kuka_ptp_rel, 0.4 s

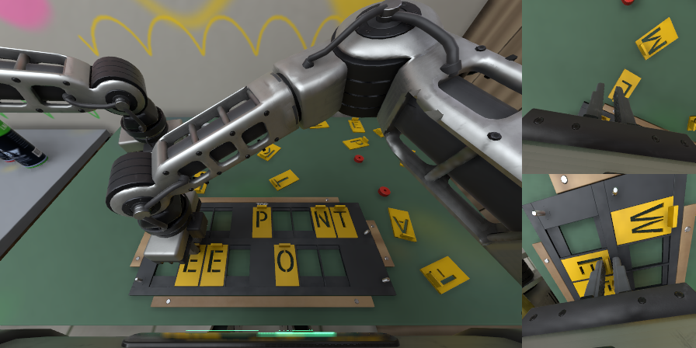R joints 101 -17 -106 99 -82 69 22, 241 140 22, 0 0 -100, 100 0 0, 14. L joints 115 51 -119 120 -92 73 80, 417 214 79, 19 5 -98, 23 -97 0, 17. Torso joints 387. Base. Head 0 50. Camera 117 0 396, 65 0 -76, 0 -100 0

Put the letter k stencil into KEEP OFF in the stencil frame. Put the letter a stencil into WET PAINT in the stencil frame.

L: PTP_REL {A1 -6.37, A2 -6.57, A3 4.27, A4 -7.09, A5 0.72, A6 -12.99, A7 -44.01}
